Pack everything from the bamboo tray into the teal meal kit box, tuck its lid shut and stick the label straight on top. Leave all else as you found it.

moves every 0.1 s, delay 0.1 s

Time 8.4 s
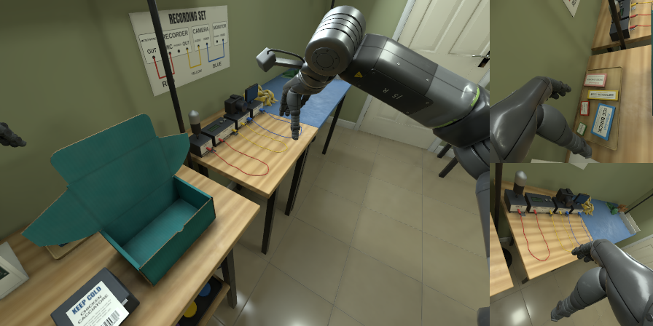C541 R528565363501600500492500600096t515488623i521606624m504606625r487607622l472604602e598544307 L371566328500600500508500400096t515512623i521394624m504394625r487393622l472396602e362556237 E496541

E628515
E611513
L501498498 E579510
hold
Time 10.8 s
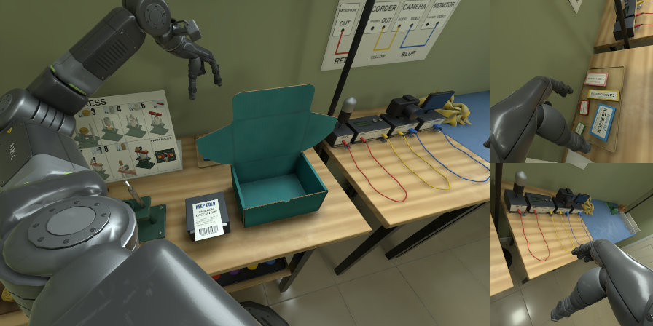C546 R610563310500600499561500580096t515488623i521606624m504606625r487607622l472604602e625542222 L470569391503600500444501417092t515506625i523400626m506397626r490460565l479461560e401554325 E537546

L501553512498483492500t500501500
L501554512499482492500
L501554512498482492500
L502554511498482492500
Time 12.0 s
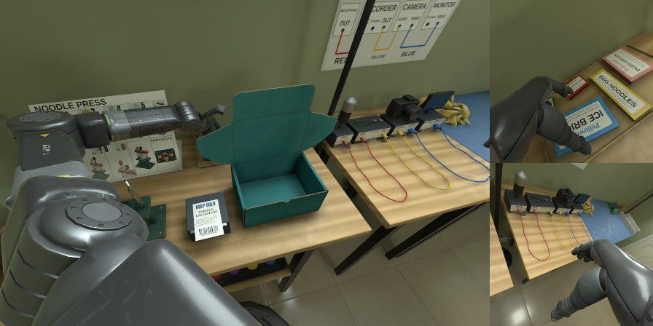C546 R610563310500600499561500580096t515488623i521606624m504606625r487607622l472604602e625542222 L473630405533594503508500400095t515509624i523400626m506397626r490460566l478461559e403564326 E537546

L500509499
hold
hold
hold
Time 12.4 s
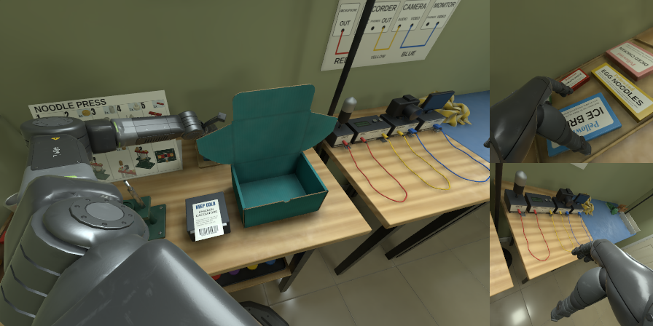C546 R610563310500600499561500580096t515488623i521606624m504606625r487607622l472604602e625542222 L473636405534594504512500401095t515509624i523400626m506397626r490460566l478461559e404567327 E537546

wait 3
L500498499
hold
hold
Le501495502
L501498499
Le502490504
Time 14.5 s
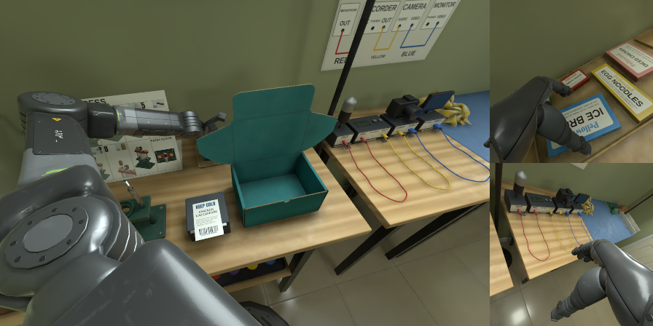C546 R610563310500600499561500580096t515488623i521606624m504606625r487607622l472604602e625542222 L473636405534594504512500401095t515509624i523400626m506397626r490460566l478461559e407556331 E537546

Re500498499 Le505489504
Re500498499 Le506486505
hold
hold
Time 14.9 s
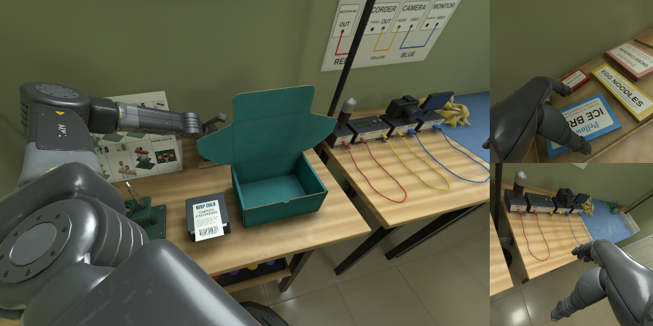C546 R610564310500600499561500580096t515488623i521606624m504606625r487607622l472604602e625542222 L473637405534594504512500401095t515509624i523400626m506397626r490460566l478461559e409553332 E537546

hold
hold
L504501499499500507500t500498501i501496499
L509504500499500513500t500492502i501500500m500504500r500500499l501500499
L512509500499500514500t500499500i500499499m500502500r499500500l501500500e523501516
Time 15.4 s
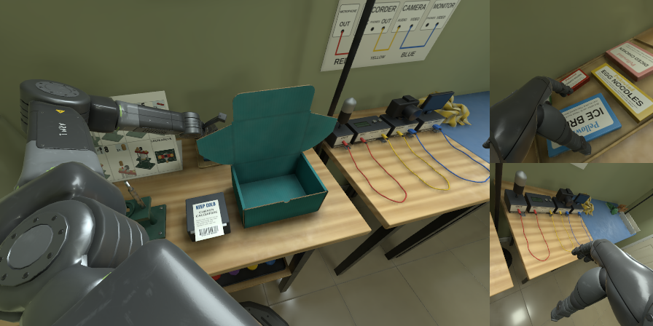C546 R610563310500600499561500580096t515488623i521606624m504606625r487607622l472604602e625542222 L473637405532595504512500401095t515508624i523399626m506397626r490460566l478461559e410552333 E537546

Re500503501 L509514500499500510500t500494501i500502500m500503500e518508511
L504515499499500506500t500504499i500499500m500499500r500500501l500500501e512511507
L500512499i500499500e507508504
L500507498e502506501
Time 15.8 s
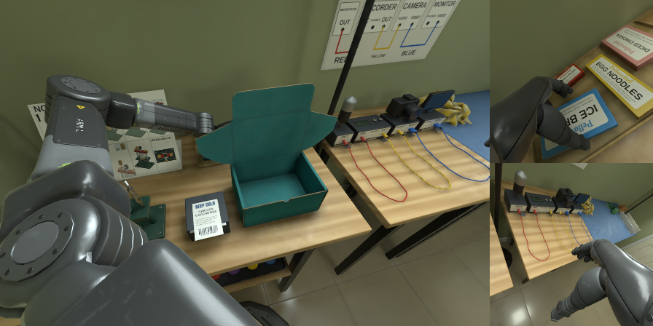C546 R610563310500600499561500580096t515488623i521606624m504606625r487607622l472604602e624542222 L476641406518598502512500401089t515503625i524399626m506400626r490460566l479461559e417553338 E537546

Le500503500
hold
hold
L500499499
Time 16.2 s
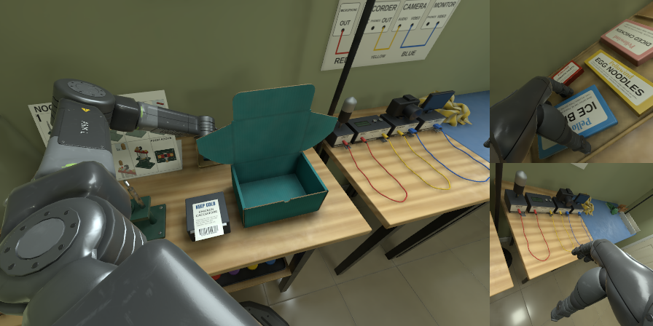C546 R610563310500600499561500580096t515488623i521606624m504606625r487607622l472604602e625542222 L476644405517599502512500401092t515507625i523402627m506399626r490460566l479461560e418554338 E537546

Lt500496500i500499499m500505500
Lt500490500i500505499m500511500
Lt500489500m500511500
Lt500503500i500504498m500505500
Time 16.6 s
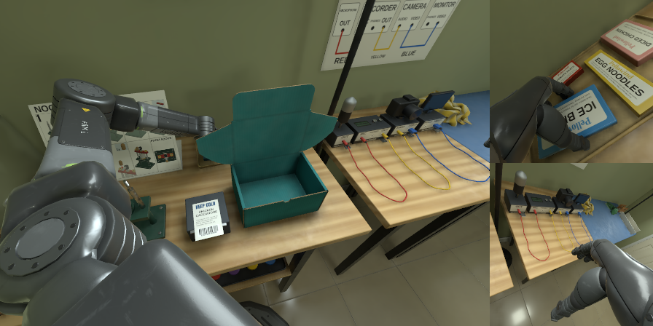C546 R610563310500600499561500580096t515488623i521606624m504606625r487607622l472604602e625542222 L476644406517599502512500401079t515500625i523406627m506407626r490460566l479461560e418554338 E537546

Lt500497501i500495500r500500499
Lt500484500i500501501m500506499r500500497l500499498
Lt501471499i500508502m500512499l501500497
Lt501472498i499512501m500516498r500500497l501500497
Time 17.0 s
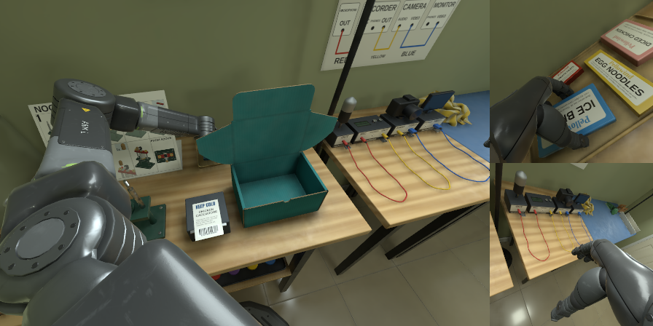C546 R610563310500600499561500580096t515488623i521606624m504606625r487607622l472604602e625542222 L476644406517599502512500401078t515499625i523404627m506408625r490460565l479461559e418554338 E537546

Li499512501m500519498r500500497l501500497
Lt500474498r500500497e497506498
Lr500500497l500500498
L500499498i500510501r500500497l500500498
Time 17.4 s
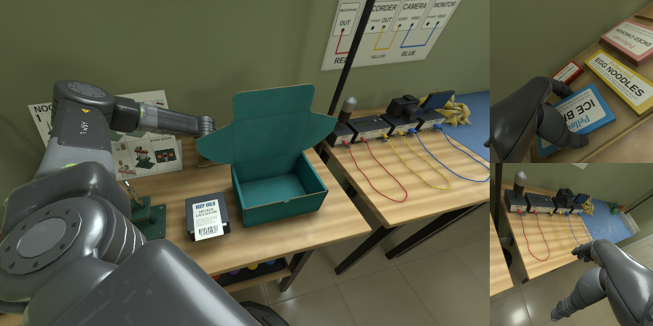C546 R610563310500600499561500580096t515488623i521606624m504606625r487607622l472604602e625542222 L476644406517599502512500401074t516497625i523407627m506408625r490460561l479461555e417555338 E537546

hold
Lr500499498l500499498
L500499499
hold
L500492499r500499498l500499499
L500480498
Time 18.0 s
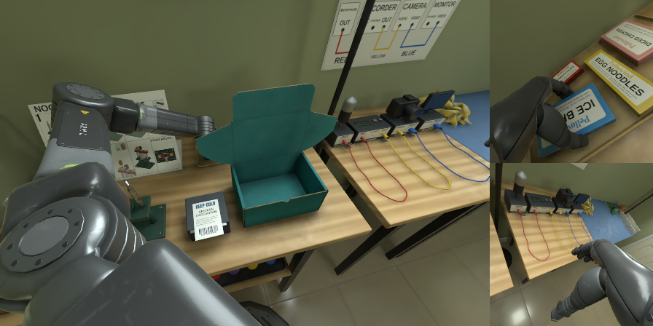C546 R610562310500600499561500580096t515488623i521606624m504606625r487607622l472604602e625542222 L476644406517598502512500401074t515497625i524407627m506408625r490459558l479460552e417555338 E537546

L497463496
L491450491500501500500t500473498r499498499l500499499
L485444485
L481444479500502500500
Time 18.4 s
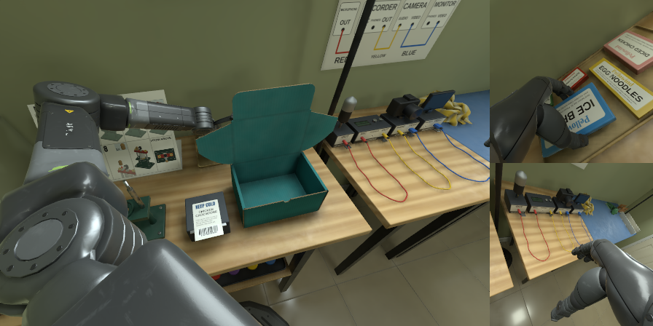C546 R610563310500600499561501580096t515488623i521606624m504606625r487607622l472604602e624542222 L474633404517599502512500401074t515497625i524407627m506408625r490458556l478459551e411553334 E537546

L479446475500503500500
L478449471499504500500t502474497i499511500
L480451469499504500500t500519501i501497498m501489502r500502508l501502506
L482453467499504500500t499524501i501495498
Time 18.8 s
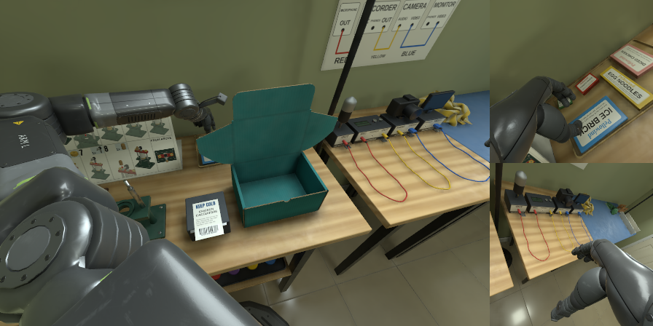C546 R610562310500600499561500580096t515488623i521606624m504606625r487607622l472604602e625542222 L467612396517598502508501400034t516471623i523417628m506425623r490457556l478458551e398553323 E537546

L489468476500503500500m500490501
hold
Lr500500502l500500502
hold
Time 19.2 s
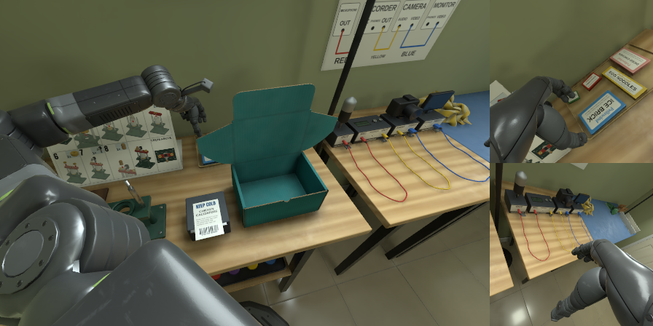C546 R610562310500600499561500580096t515488623i521606624m504606625r487607622l472604602e625542223 L462600388518598502505501400066t515493624i524413626m506412625r490459563l479460557e391556314 E537546

L502502501500499500500t500503500i500497500m500497500r500500502
L504511503500498498500t500509500i500491500m500491500r500501501l500501501
L507522508500495496500t500512500i500488500m500488500
L510534513500493495500
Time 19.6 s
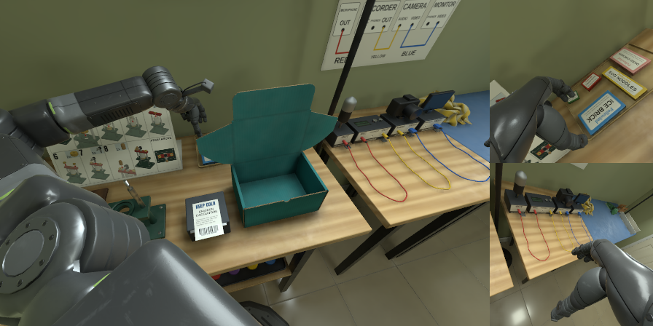C546 R610562310500600499561500580096t515488623i521606624m504606625r487607622l472604602e625542222 L462602388518598501506500400074t515498624i524408626m506408625r490459566l478460559e391556315 E537546

L512542517500491494500l501500501
L513547518499490493500
L513547519499490493500
L513545518500490493500
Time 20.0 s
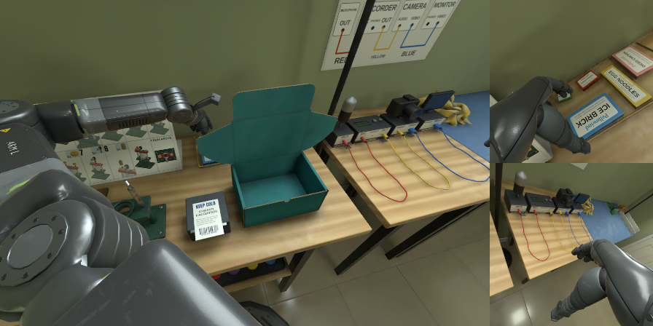C546 R610562310500600499561500580096t515488623i521606624m504606625r487607622l472604602e625542223 L466614394524597503515499401092t515507624i524400626m506400625r490460566l479461560e396554321 E537546

L511541515500491493500
L507533509500494495500
L504522504
L501511500
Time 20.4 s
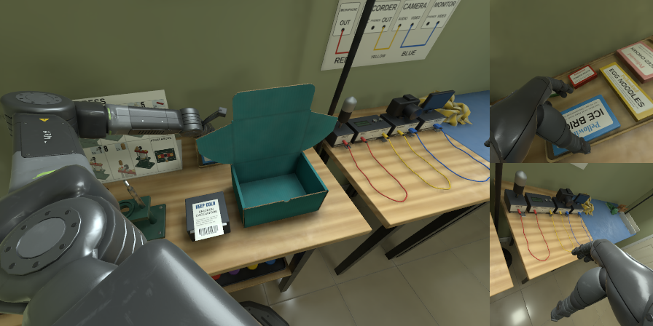C546 R610562310500600499561500580096t515488623i521606624m504606625r487607622l472604602e625542222 L471633400533594505527495404092t515507624i524400626m506400625r490460566l479461560e404555329 E537546

L500503499501499500500
hold
hold
L501505498
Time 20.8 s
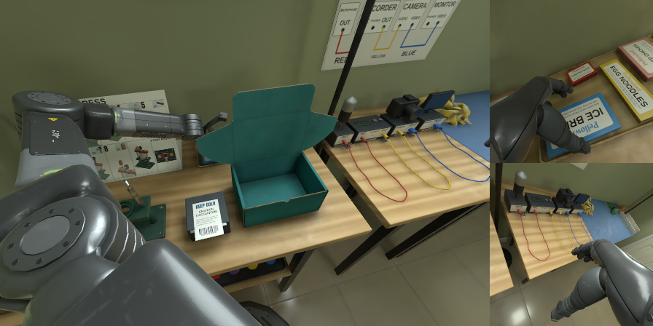C546 R610562310500600499561500580096t515488623i521606624m504606625r487607622l472604602e625542222 L471636401534594506528496404092t515507624i524400626m506400625r490460566l479461560e406555330 E537546

L500512498e505498505
L500516498e508501506
L500513500
L499509501
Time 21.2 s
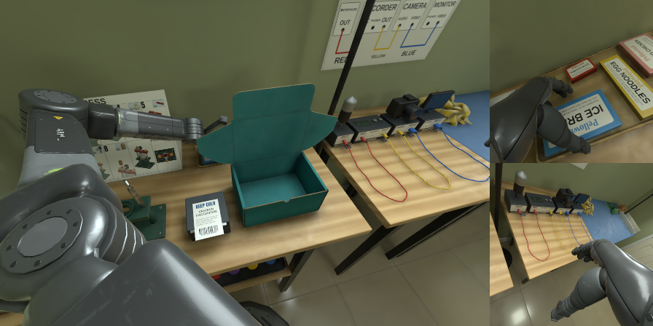C546 R610562310500600499561500580096t515488623i521606624m504606625r487607622l472604602e625542222 L471640401534594506528496404092t515507624i524400626m506400625r490460566l479461560e408555332 E537546

L499504504
L498500507
L498500507
L498500506502500501500
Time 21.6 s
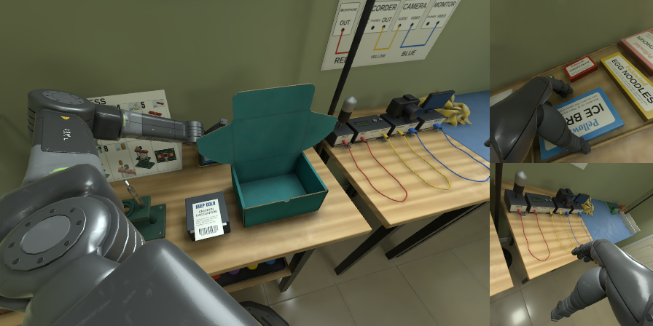C546 R610562310500600499561500580096t515488623i521606624m504606625r487607622l472604602e625542223 L471643403534594506528496404093t515507624i524400626m506400625r490460566l479461560e409556333 E537546

L499500504504500501500
L499500502t501499501
Lm500499500
hold
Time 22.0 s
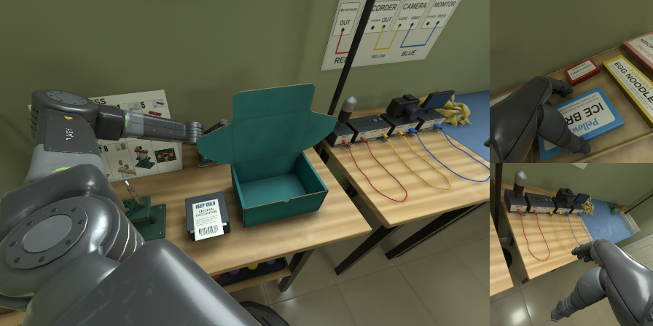C546 R610562310500600499561500580096t515488623i521606624m504606625r487607622l472604602e625542222 L470643405533594509528500404093t515508624i524400626m506400625r490460566l479461560e410557333 E537546

hold
Lt500499500i500502500m500503500
Lt499500500i500508500m500508500
Li500511500m500512500
Lt500497501i500499500m500501500
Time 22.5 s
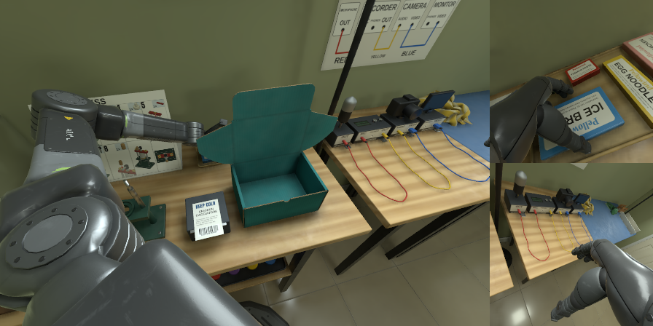C546 R610562310500600499561500580096t515488623i521606624m504606625r487607622l472604602e625542223 L470643405533594509528500404090t515508624i524403626m506402625r490460566l479461560e410557333 E537546

Lt500487502i500499501m500501500r500500499l500500498
Lt500476503i499504501m500505500r500500497l500500497
Lt501470501i499512501m500511499l501500497
Lr500500497l501499497
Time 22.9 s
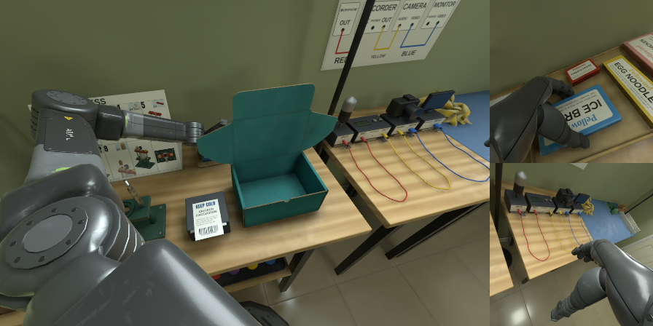C546 R610562310500600499561500580096t515488623i521606624m504606625r487607622l472604602e625542222 L470643405533594509528500404079t515501626i524406626m506407625r490460565l479461559e410557333 E537546

Lt501475499i499513500m500513499r500500497
Lm499514499l500500498
Lr500500497l500500498
Ll500500498
L500499498
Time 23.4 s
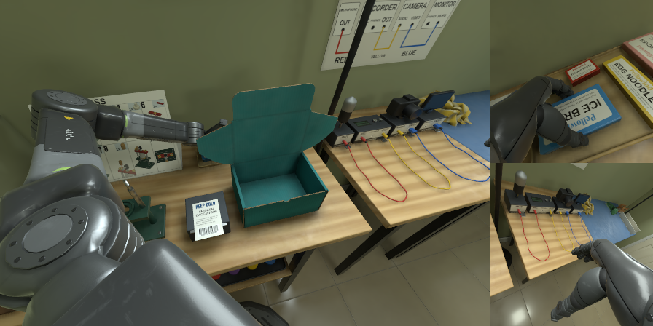C546 R610562310500600499561500580096t515488623i521606624m504606625r487607622l472604602e625542222 L470643405533594509528500404074t515497626i523407626m506407625r490460560l479460554e410557333 E537546

Lm500513499r500499498l500499498
L500497498
L500486498
L499471498r500499499l500499499
L494453498501501500500
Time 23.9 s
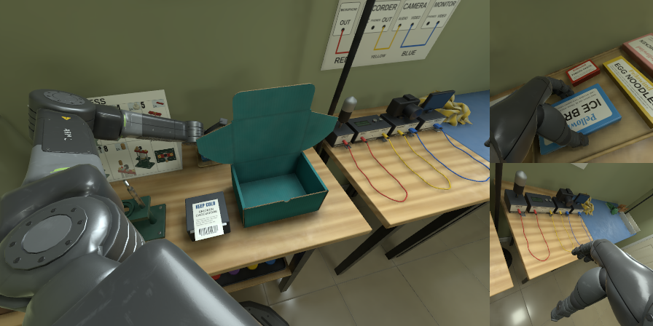C546 R610562310500600499561500580096t515488623i521606624m504606625r487607622l472604602e625542222 L470641404533594509528500404074t515497626i523407626m506407625r490459557l478459552e409556333 E537546

L489443495500503500500
L483439491500505500500r500499499
L479441486500506500500
L478443481500507500500
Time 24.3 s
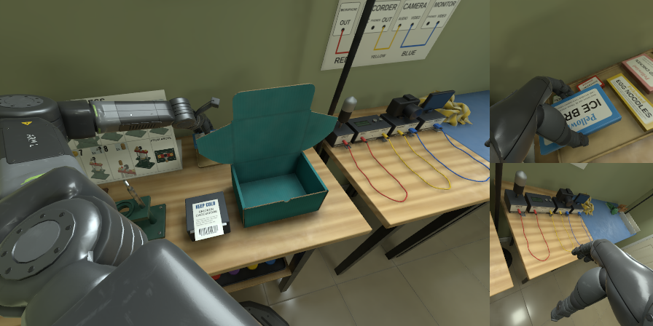C546 R610562310500600499561500580096t515488623i521606624m504606625r487607622l472604602e625542222 L465620403533594508524500403074t515497626i523407626m506408625r490458556l478458551e400554325 E537546

L480444476500508500500
L484446470500510500500e477513465
L488448465500510500500
L494450462500510500500
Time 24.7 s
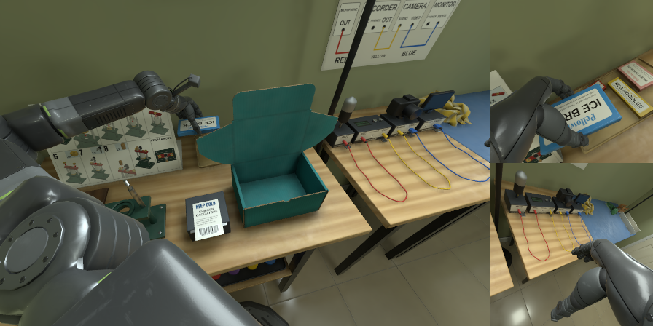C546 R610562310500600499561500580096t515488623i521606624m504606625r487607622l472604602e625542222 L458602395533594506515500401074t515497626i523407626m506408625r490458556l478458551e390556312 E537546

L497450459499510500500
L502452457499510500500
L506453457499510500500
L510454456500510500500
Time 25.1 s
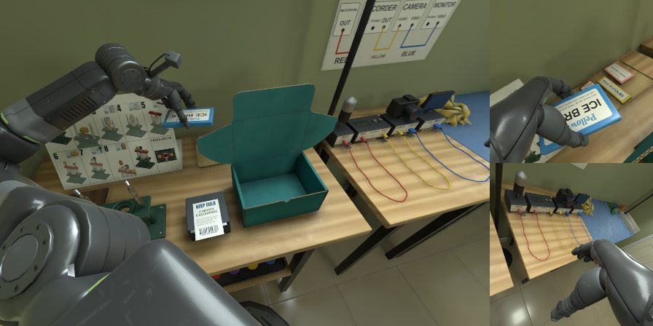C546 R610562310500600499561500580096t515488623i521606624m504606625r487607622l472604602e625542222 L457582378534594501501500400074t515497626i523407626m506408625r490458556l478458551e385561303 E537546

L514455456500509500500
L519457456499509500500e504501510
L525459458499508500500
L533462461499507500500
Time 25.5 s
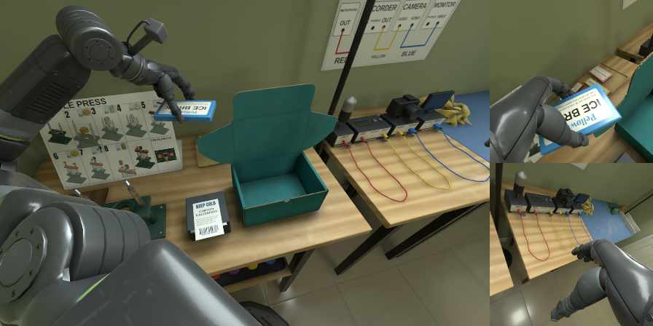C546 R610562310500600499561500580096t515488623i521606624m504606625r487607622l472604602e625542223 L461568363534594497490501400074t515497626i523407626m506408625r490458556l478458551e385562302 E537546

L541466464499505500500
L549473470
L556480476
L560490484500498500500
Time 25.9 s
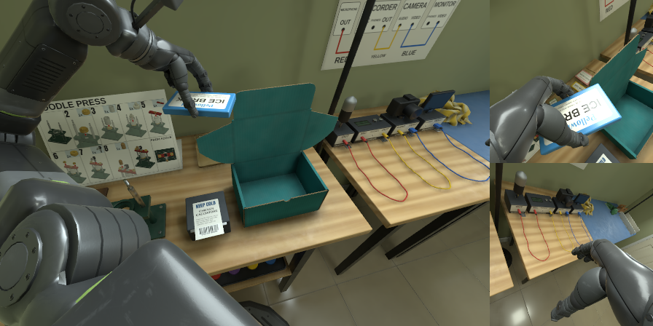C546 R610562310500600499561500580096t515488623i521606624m504606625r487607622l472604602e625542223 L477554348533594495484500401074t515497626i523407626m506408625r490458556l478458551e391554314 E537546

L563498490500496500500e542463541
L562509496500494500500
L559517500500493499500
L554529502500492499500
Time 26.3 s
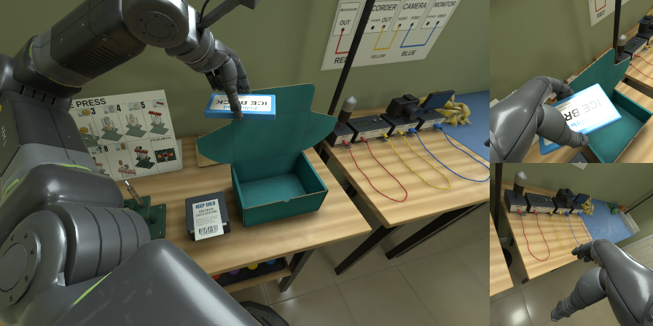C546 R610562310500600499561500580096t515488623i521606624m504606625r487607622l472604602e624542223 L500555345533594497489500401074t515497626i523407626m506408625r490458556l478458551e406541329 E537546

L547537504500491499500
L539545505500490500500
L531551505500490500500
L521556505500490500500
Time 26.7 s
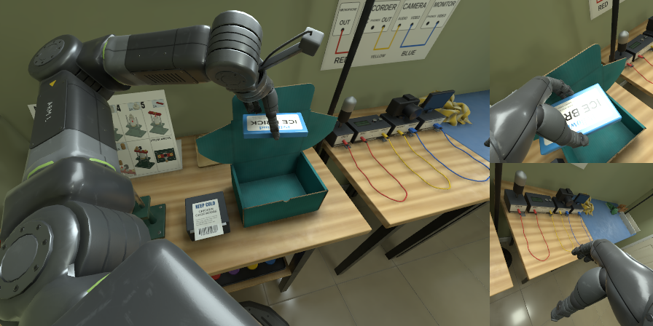C546 R610562310500600499561500580096t515488623i521606624m504606625r487607622l472604602e624542223 L518570347534594500501500400074t515497626i523407626m506408625r490458556l478458551e424537340 E537546

L514559504501490500500e525516512
L508561503501491500500
L505561502501492499500
L502562502500493499500
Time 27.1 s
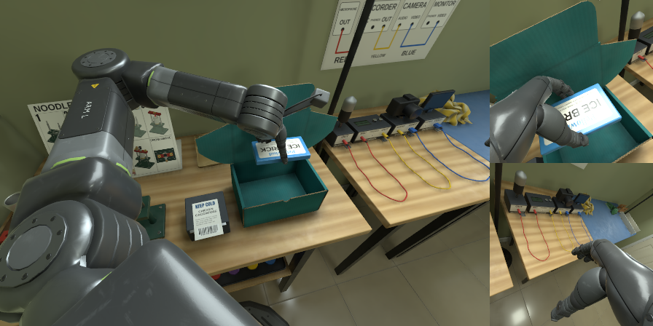C546 R610562310500600499561500580096t515488623i521606624m504606625r487607622l472604602e624542222 L523593349533594504513500401074t515497626i523407626m506408625r490458556l478458551e434543345 E537546

L500561502500494500500e513526505
L499561501500495500500e515526503
L499560501500495500500e515528502
L498559500500496500500e512529501
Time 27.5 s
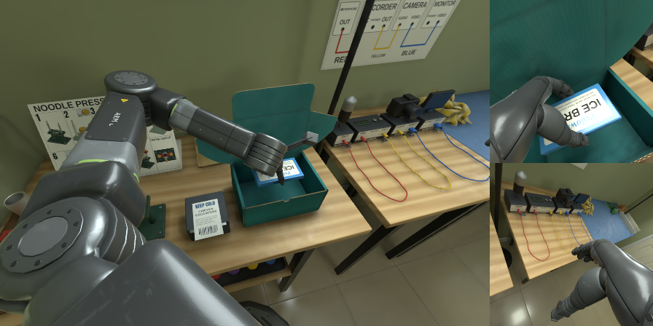C546 R610562310500600499561500580096t515488623i521606624m504606625r487607622l472604602e624542222 L524617350533594507521500402074t515497626i523407626m506408625r490458556l478458551e440553347 E537546

L497557500500497500500e511530499
L497547499e508523499
L498535499
L499522499
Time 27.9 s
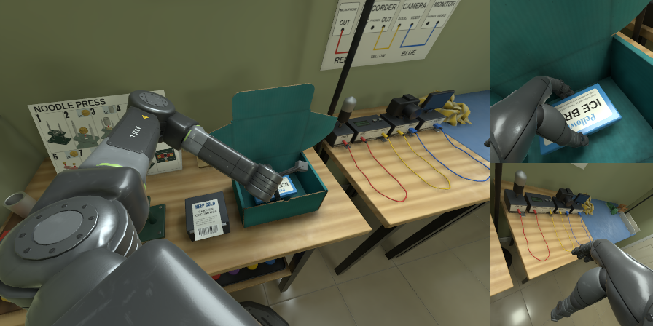C546 R610562310500600499561500580096t515488623i521606624m504606625r487607622l472604602e624542222 L523638351533594508524499403074t515497626i523407626m506408625r490458556l478458551e444564347 E537546

L499514499
L500506499
hold
hold
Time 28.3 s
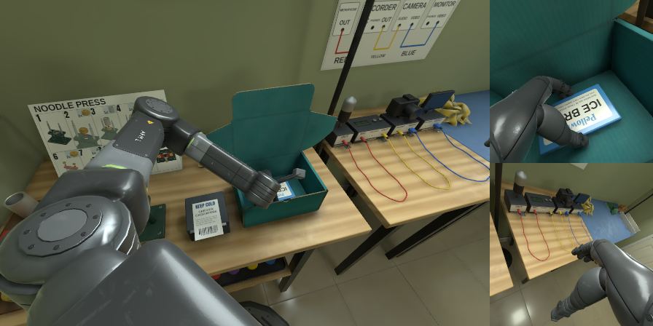C546 R610562310500600499561500580096t515488623i521606624m504606625r487607622l472604602e624542223 L523643351533594508524500403074t515497626i523407626m506408625r490458556l478458551e445568347 E537546

L500499499t500488501i500506501m500506500
L500498499t500501500i500501500m500501500
L500497499i500499500m500499500
L500494499t500501500i500498500m500498500
L500485499t500501500i500497500m500498500
L500473499501501500500t500502500i500497500m500497500
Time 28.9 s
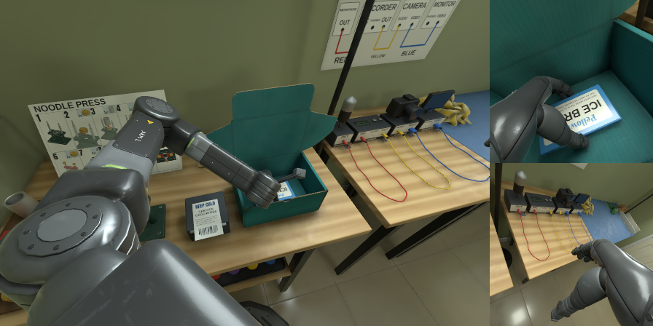C546 R610562310500600499561500580096t515488623i521606624m504606625r487607622l472604602e624542222 L523643351533594508524500403079t515500626i523406626m506406625r490458556l478458551e445568347 E537546

L500457499501504502500t500507499i500495500m500490500r500500503l501502502e492476502
L502444499501508503500t500508498i500494499r500501504l501502503e489467502
L503437499502512504500i500495499r500502507l500502506e488465500
L503436498502515505500t500504499e485466498
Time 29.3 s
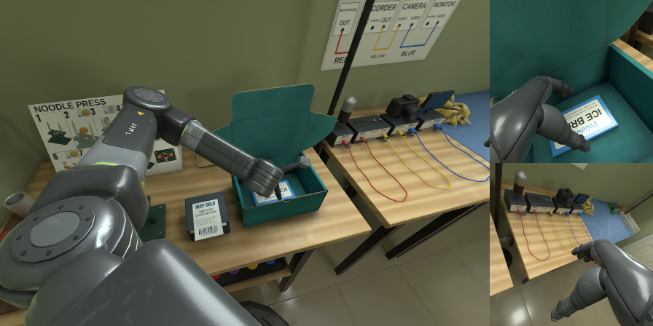C546 R610563310500600499561500580096t515488623i521606624m504606625r487607622l472604602e624542222 L523632351532594508521501402090t515505625i524400626m506399625r490458558l479459552e442560347 E537546

Re500500500 L503436498503518505500r500500504l500501503e482467496
L502435497503521506500i500499500r500500502l501500502e480467493
L499436496504525507500r500500502e476470490
L495436495504527508500l500500502
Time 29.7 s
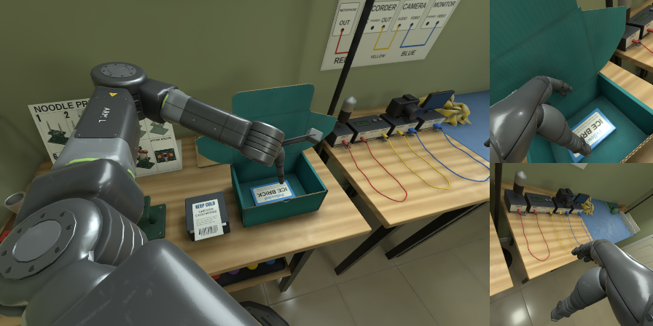C546 R610562310500600499561500580096t515488623i521606624m504606625r487607622l472604602e624542223 L524605350527596504497505400096t515510624i524396625m506396625r490460564l479461558e436547346 E537546

L488438494505530508500
L481443492505531508500
L470451491505532508500
L461457490506532508500
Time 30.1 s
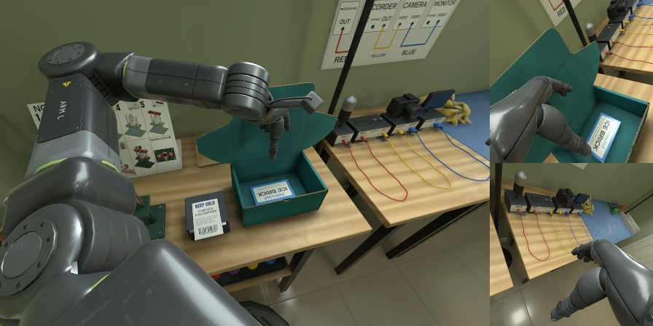C546 R610562310500600499561500580096t515488623i521606624m504606625r487607622l472604602e624542223 L520581348517598502459509409096t515510624i524396625m506396625r490460566l478461560e423539340 E537546

L452466491506531508500
L445475492506530507500
L441485495505527507500
L439492500504524506500
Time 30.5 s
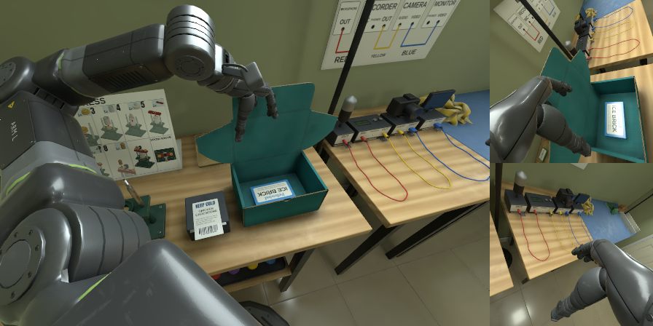C546 R610562310500600499561500580096t515488623i521606624m504606625r487607622l472604602e624542223 L503567345508600504426509433096t515510624i524396625m506396625r490460566l478461560e405544329 E537546

L439501507504520506500
L441508514504517505500
L447517524503512504500
L455523533502507503500e487518475
